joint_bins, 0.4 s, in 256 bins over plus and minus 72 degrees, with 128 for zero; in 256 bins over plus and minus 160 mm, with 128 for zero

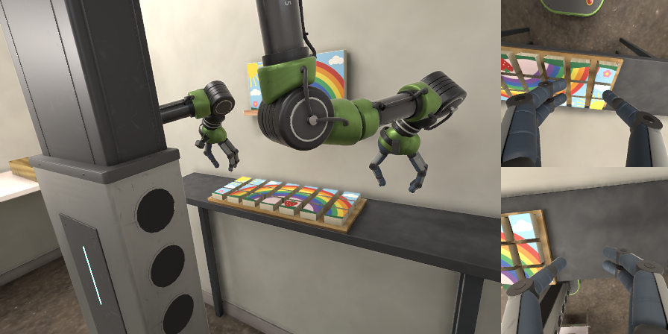R joints 34 -2 98 40 -109 62, 428 -355 122, 17 0 -98, 0 -100 0, 53, tips 0 -36 145, 12 35 146, -12 35 147. L joints -34 -22 120 -41 -107 -61, 338 151 152, 25 -3 -97, 1 100 -3, 52, tips 0 36 145, 12 -34 146, -12 -34 147. Torso joints 816. Base. Camera -329 -454 408, 77 57 -29, 57 -82 -10

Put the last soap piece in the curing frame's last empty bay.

128 128 128 128 128 128 108 128 128 128 128 128 128 128 128 128 132 130 128 128 126 121 106 128 128 128 128 128 128 128 128 128 128 128 128 128
